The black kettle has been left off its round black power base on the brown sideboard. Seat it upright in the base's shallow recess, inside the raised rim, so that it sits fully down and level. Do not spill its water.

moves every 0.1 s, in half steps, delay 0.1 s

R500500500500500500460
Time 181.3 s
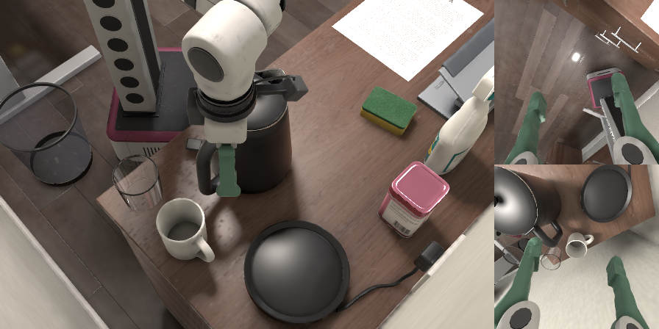C561 R494656337500600500498500400100e458592388 L583670563500600500498500400100e523625562

R499500506500494500460
R496500512503484501460
R489500519506474501500
R486502526508466502460
R485502531508456502460
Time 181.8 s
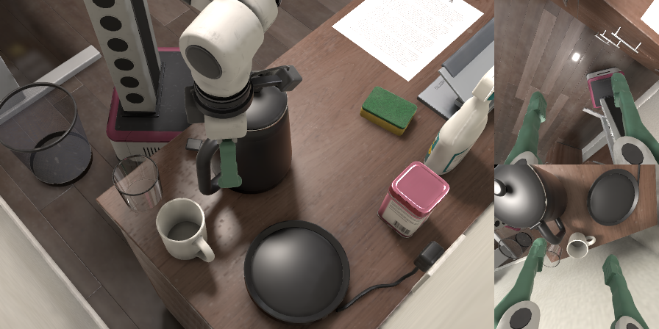C561 R493656340499600502512502401084e456589388 L583670563500600500498500400100e523625562

R482502538509448503500
R481502541510444505500
R481502541510444505500
R481502536509450506500
R483502533507456507500
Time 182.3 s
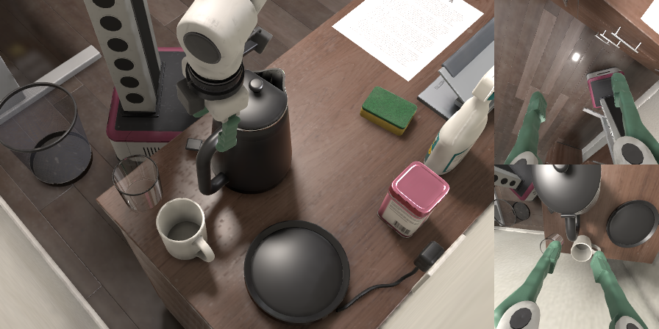C561 R488657351492599509558512420048e453580388 L583670563500600500498500400100e523625562

R488502525506466506500
R490500518505476504500
R493500512502484503500
hold
hold
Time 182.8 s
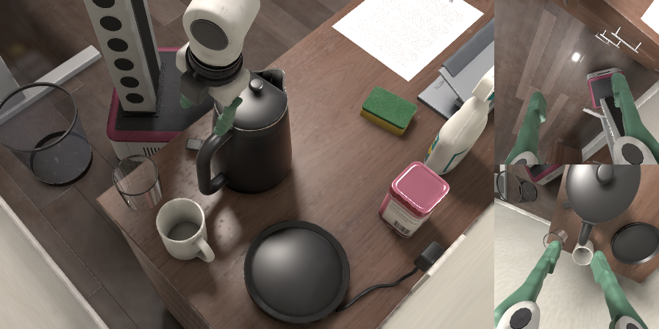C561 R485658356485598510576517437048e454574389 L583670563500600500498500400100e523625562

hold
R500506500 L500506500
R500520500e500520500 L500520500e500518500
R500536500e503532501 L500536500e500538500
R500546500e500546500 L500544500e500546500
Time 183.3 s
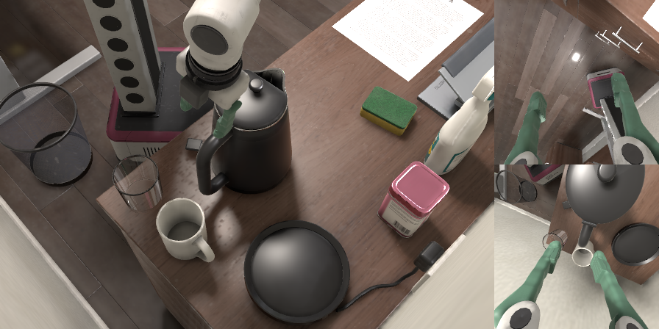C561 R485661356485598510576517437048e453576389 L583673563500600500498500400100e522627562

R502546499e496550498 L500546500e500544500
R502540499e500542500 L500542500e500542500
R500528500e507524503 L500528500e501534502
R498512501
hold
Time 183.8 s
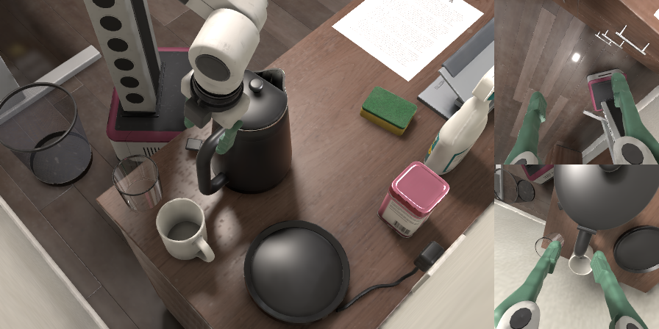C561 R485671356485598510576517437048e454587389 L583683563500600500498500400100e522639562

hold
L498502501
hold
R501502502501500497500 L500502500
R504512502501500490500
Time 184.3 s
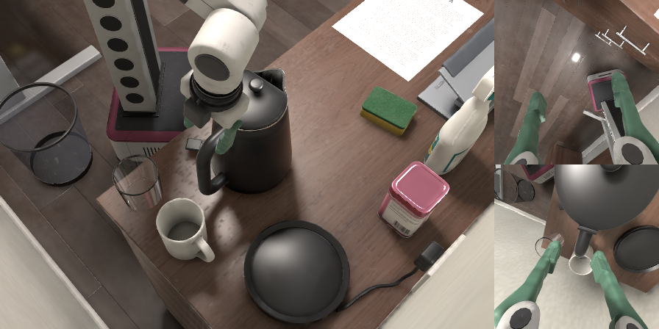C561 R485671356486598510576517437048e454587389 L583683563500600500498500400100e523639562

R506522506501502483500
R508530509504502476500
R510536508503502472500
R509542506502502477500
R507546507502500484500
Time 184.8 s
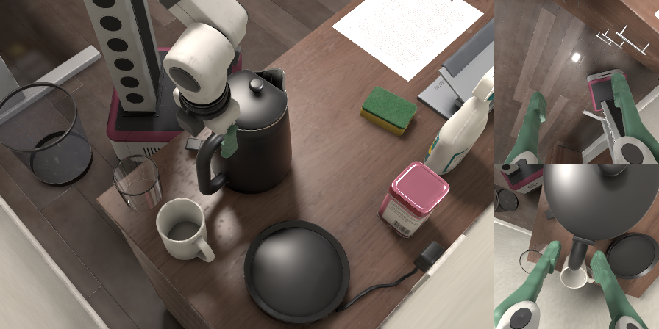C561 R487679358505599512577504436048e452586389 L583683563500600500498500400100e523639562

R508544509
R507538507
R506530506
R505520504
hold
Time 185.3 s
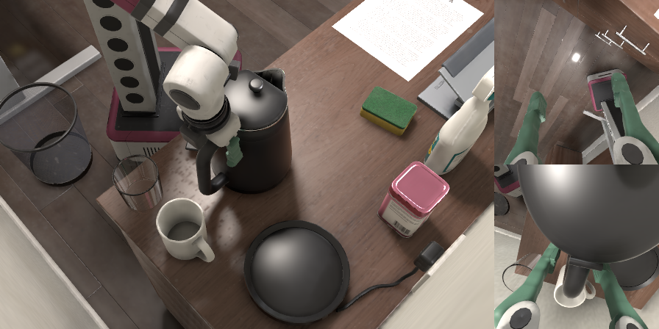C561 R489689360509599513577501436048e445600389 L583683563500600500498500400100e523639562

R500502500499500498500
hold
R498500501500500500460
R498500501500500500460
R500500500500500500460
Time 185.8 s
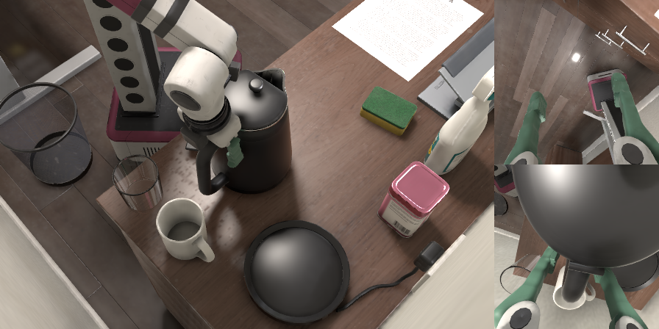C561 R489690360510599512577500436048e445602389 L583683563500600500498500400100e523639562

hold
R500500500500500500460
hold
hold
hold
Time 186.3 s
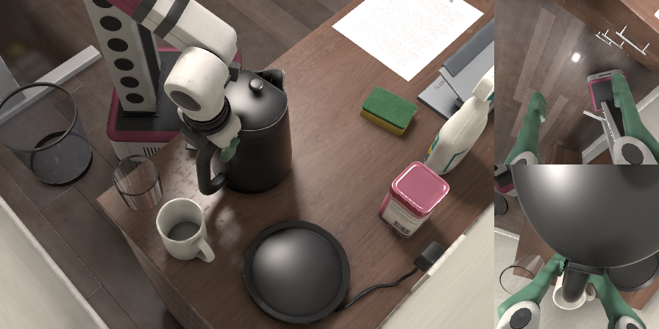C561 R489690360510599512577500436010e445602389 L583683563500600500498500400100e523639562

hold
hold
hold
hold
hold
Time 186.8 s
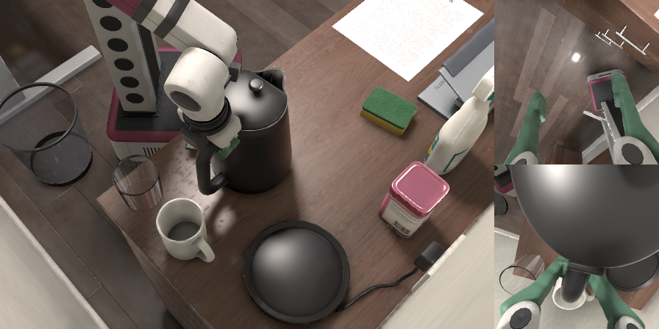C561 R489690359510599512577500436001e445602389 L583683563500600500498500400100e523639562

hold
R499494503
R499486503
R501476502
R501464502500500500500
R498460501
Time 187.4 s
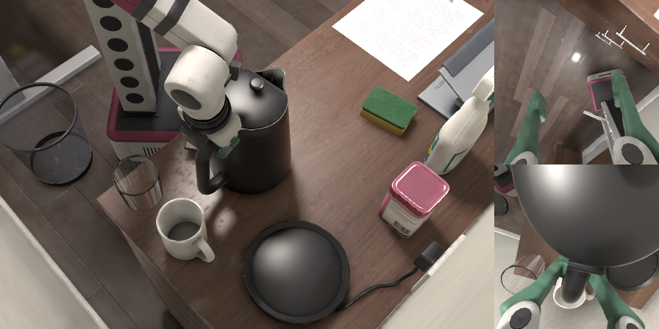C561 R489689359510599512577500436001e445599389 L583683563500600500498500400100e523639562

R501460504
R501456504
R501464502
hold
hold
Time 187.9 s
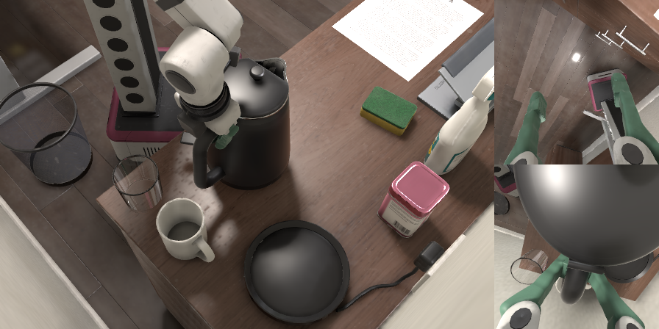C561 R489680359509599511577500436001e453585389 L583683563500600500498500400100e523639562

hold
R501492504506500494500
hold
R502490503504502495500
R504490502504508495500
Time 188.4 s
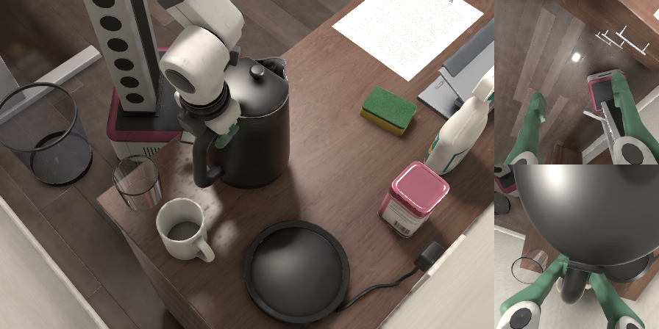C561 R489680359509599512577500436001e453585389 L583683563500600500498500400100e523639562

R508488502505514497500
R510486501505518497500
R513486498506522494500
R516486495506528494500
R517484494506532494500
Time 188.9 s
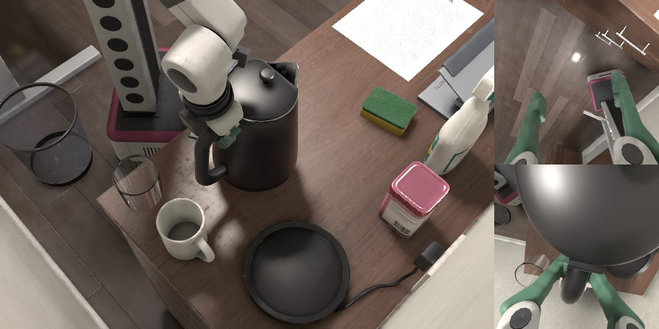C561 R491679358512599512567500426001e453585389 L583683563500600500498500400100e523639562

R518484491506534494500
R517486489505536492500
R517488489503536493500
R517488489503536493500
R517488489505534492500
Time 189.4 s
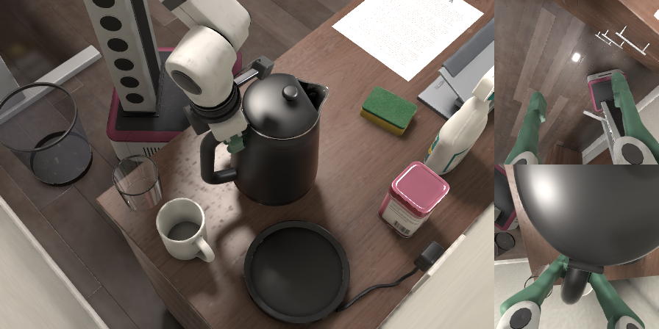C561 R496678355517598508538501408001e453586389 L583683563500600500498500400100e523639562

R516488487503534491500
R516490487503536491500
R516490487501536490500
R516490487502534492500
R517490486502534492500
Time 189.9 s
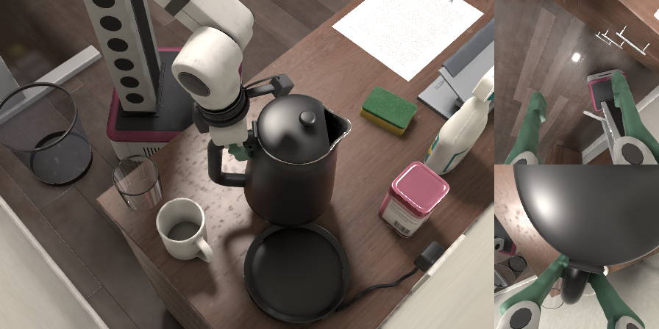C561 R500677351521598502503501400001e451589389 L583683563500600500498500400100e523639562

R520492487502536492500
R521492484500536493500
R521490484500534493500
R521490484499534491500
R521492484499534491500
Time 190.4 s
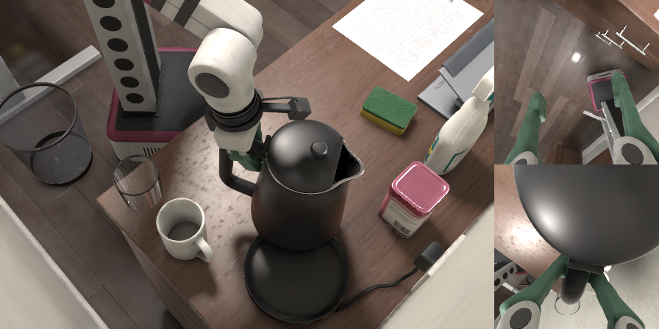C561 R504677346519598495468501405001e450597388 L583683562500600500498500400100e523639562

R518492481500534493500
R520492480500534493500
R519492478497534492500
R518492476496534493500
R512490475496534493500
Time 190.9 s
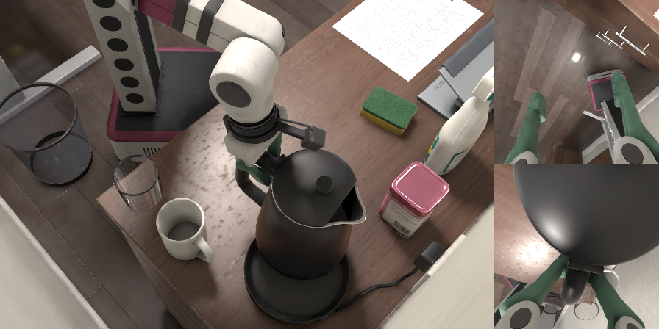C561 R509678340516598490438502422001e455610388 L583683563500600500498500400100e523639562

R511490476496532493500
R509490480494528494500
R506492484494522494500
R503490486494516494500
R501488490495512496500
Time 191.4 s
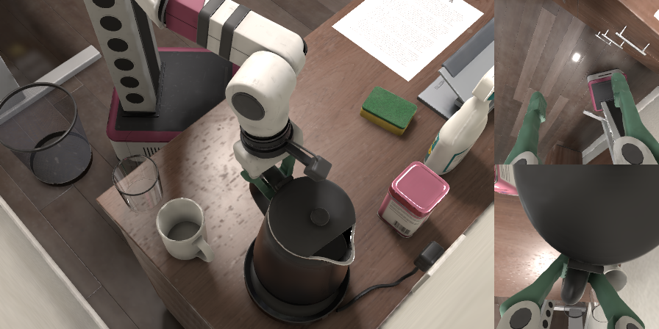C561 R511680334513598486418502443001e464618390 L583683562500600500498500400100e523639562

R499486496493508497500
hold
R500486500492500495500
R500486500491500497500
hold
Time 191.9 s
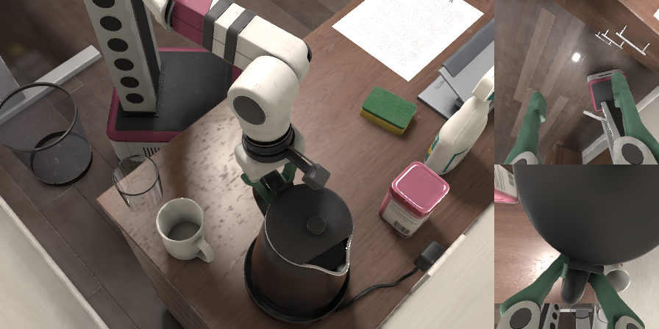C561 R511680332512598484414502449001e466619391 L583683562500600500498500400100e523639562

R501486502492500498500
hold
R500486500
R498492501492500495500
R498500504492502495500
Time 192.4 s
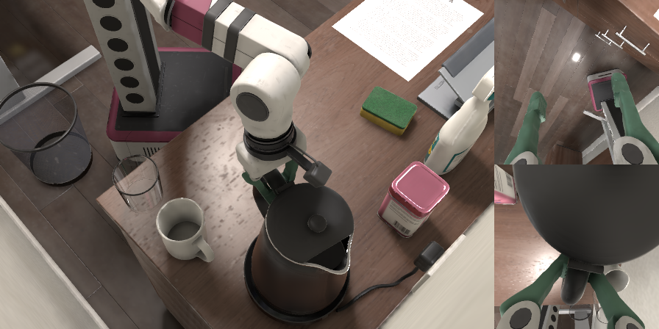C561 R511680332511598482414501449001e465619391 L583683562500600500498500400100e523639562

R496506505492502495500
R498506504
R500502500
R501500502
R499498503
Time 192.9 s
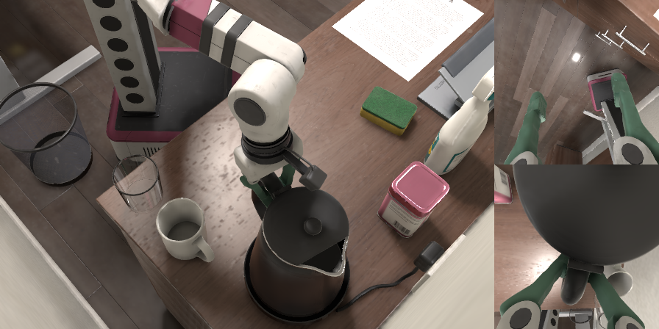C561 R511685333512597481414500450001e464622392 L583683562500600500498500400100e523639562

R498496501
R498494501496500498500
R498498501
hold
hold
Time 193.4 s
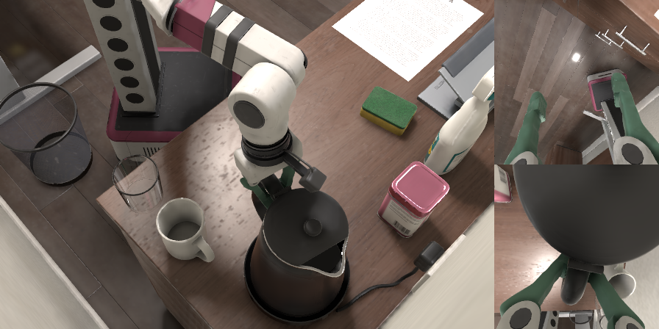C561 R511686333512597481414500449001e466623392 L583683563500600500498500400100e523639562

R499490503495500496500
hold
hold
hold
hold
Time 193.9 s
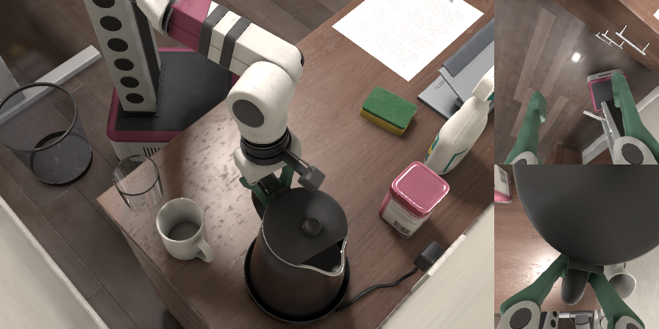C561 R511686333512597481414501449001e464622392 L583683563500600500498500400100e523639562

R499488506
hold
hold
hold
R499488506
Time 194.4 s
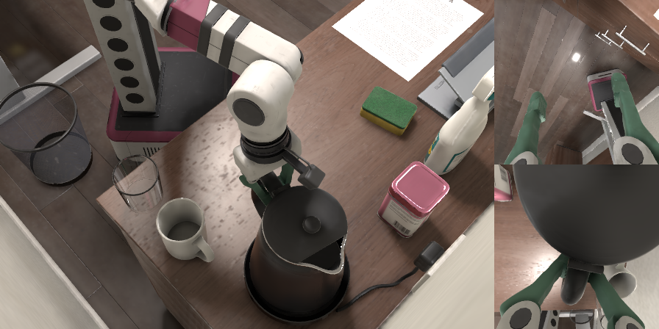C561 R511686334512597481414501449001e463622392 L583683563500600500498500400100e523639562

hold
R498486504
hold
R500494500500500500536
hold
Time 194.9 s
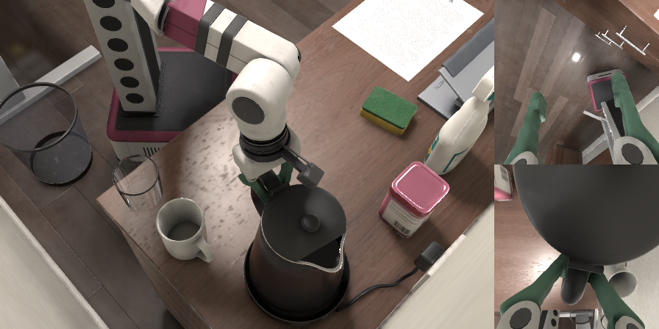C561 R510686335512597481414501449001e461622391 L583683562500600500498500400100e523639562

R499496503
hold
hold
hold
hold
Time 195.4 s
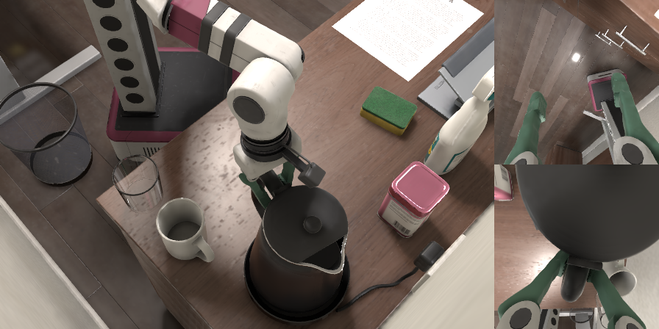C561 R510685335512597481414501449017e463622392 L583683563500600500498500400100e523639562

hold
hold
hold
R498498501
R497492499501500502500
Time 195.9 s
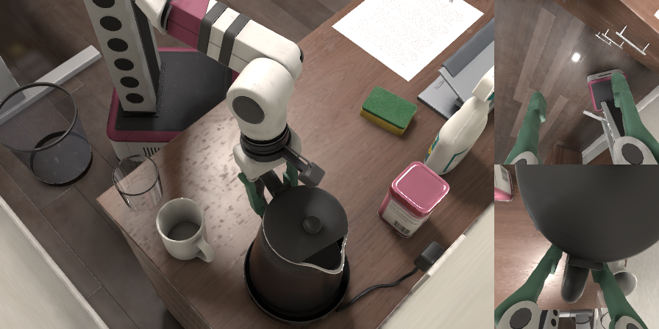C561 R511685334512597481414501449042e463622392 L583683563500600500498500400100e523639562

R498484497501500502540
R497466499500500500540
R494450509500500500540
R490440514500500500540
R490436514502500499540
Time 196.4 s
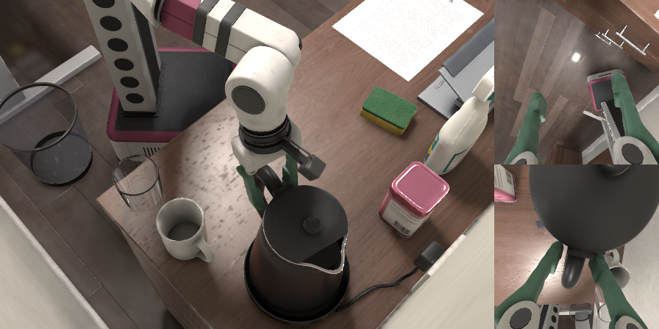C561 R510679335511597481414500449042e460616390 L583683563500600500498500400100e523639562

R493444512502500499540
R498458508503500501540
R501476504503500501536
hold
R500498500500500500500
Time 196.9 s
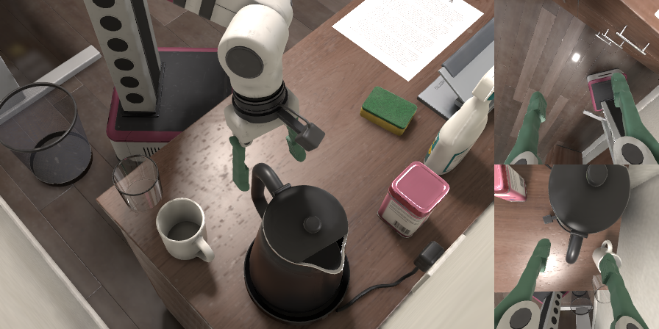C561 R508666337512598482414501450082e455600388 L583683563500600500498500400100e523639562

hold
hold
hold
hold
hold
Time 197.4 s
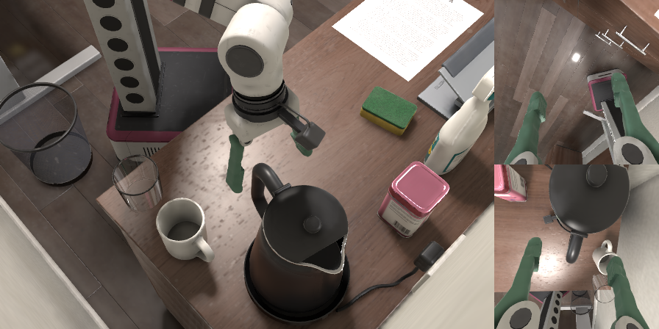C561 R508666337512598482414501450100e455600388 L583683563500600500498500400100e523639562

hold
hold
hold
hold
hold
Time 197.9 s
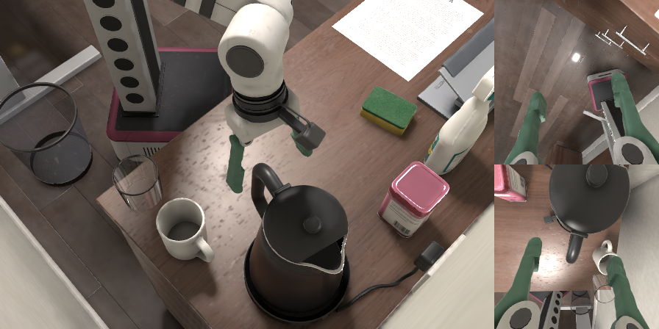C561 R508666337511598482414501450100e455600388 L583683563500600500498500400100e523639562

done
